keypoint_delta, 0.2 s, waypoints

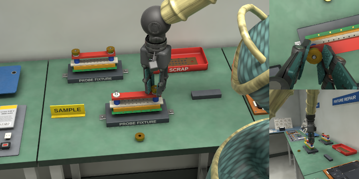R 42 851 1117, -1 100 -1, -91 0 41, 25. Camera 963, -2 61 79, 100 3 0

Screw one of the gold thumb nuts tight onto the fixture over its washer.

R501500499483500487519501515
